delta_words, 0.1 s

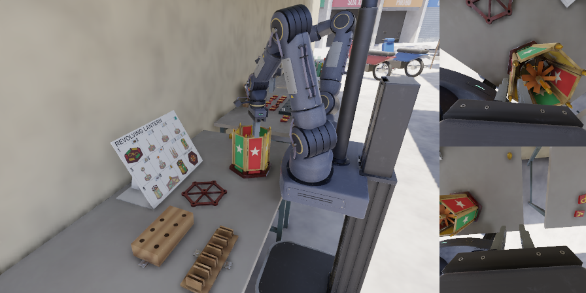R 274 312 1352, 0 100 0, 43 0 90, 28. L 148 426 1015, -1 100 0, -15 0 99, 19. Base. Camera 1460, -1 43 90, 100 2 0

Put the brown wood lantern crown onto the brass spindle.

R right 0 L left 5 up 11 near 3 cw 1 open 27 B500500500
